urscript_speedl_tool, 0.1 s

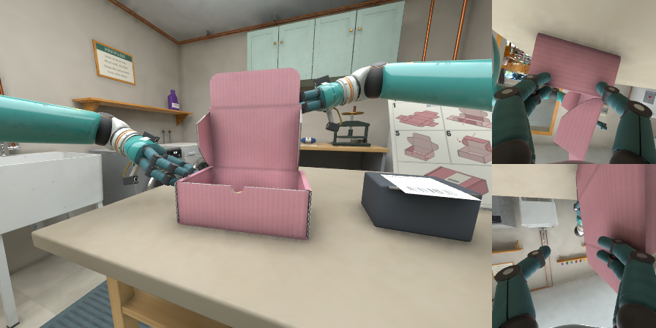R 73 -42 440, -95 30 2, -3 -2 -100, 71, tips 0 -45 145, 12 44 146, -12 43 146. L -119 91 366, 88 41 -23, 16 19 97, 68, tips 0 43 145, 12 -42 147, -12 -43 146. Base. Head -4 10. Camera 160, 0 18 98, 100 0 0

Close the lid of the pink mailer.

speedl(in_tool([-0.042, 0.123, 0.110, -0.07, 0.37, -0.51]), a=5) # right
rq_move(110) # right
set_thumb([0.000, 0.000, 0.000]) # right
set_index([0.000, 0.000, 0.000]) # right
set_middle([0.000, 0.000, 0.000]) # right
speedl(in_tool([0.000, 0.000, 0.000, 0.00, 0.00, 0.00]), a=5) # left
rq_move(121) # left
set_thumb([0.000, 0.000, 0.000]) # left
set_index([0.000, 0.000, 0.000]) # left
set_middle([0.000, 0.000, 0.000]) # left
set_base([0.000, 0.000, 0.00])
set_head([0.00, 0.00])
